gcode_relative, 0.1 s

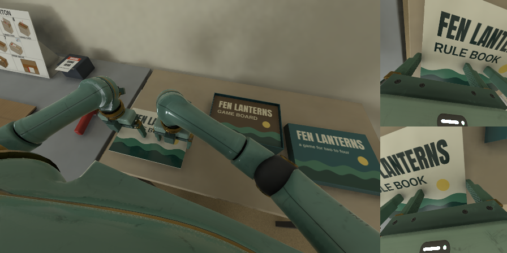R 336 173 64, -1 7 -100, 13 -99 -7, 103. L 312 347 66, 1 -6 -100, 13 -99 7, 103. Base. Camera 128 26 564, 49 20 -85, 37 -93 0

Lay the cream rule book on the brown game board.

T1 G91 G1 X16.2 Y-6.3 Z6.7 A-0.5 B0.2 C1.6 S99.6
T2 G91 G1 X10.4 Y-8.7 Z7.2 A0.1 B-0.1 C2.1 S100.0
